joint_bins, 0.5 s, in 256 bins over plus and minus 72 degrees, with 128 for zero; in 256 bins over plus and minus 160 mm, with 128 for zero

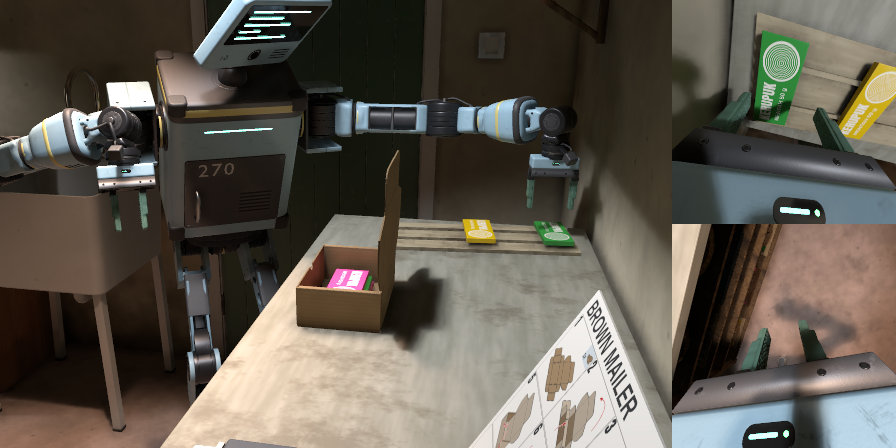R joints 96 67 -54 136 73 -97 61, 438 -291 146, 41 -1 -91, 2 -100 2, 40. L joints 115 66 -77 40 81 -96 -54, 485 710 102, -1 1 -100, -46 -89 0, 88. Torso joints 395. Base. Camera 1809 -360 556, -89 34 -30, 35 94 0

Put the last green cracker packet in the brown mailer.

128 128 128 128 128 128 128 93 128 124 128 117 127 130 122 203 128 128 128 128
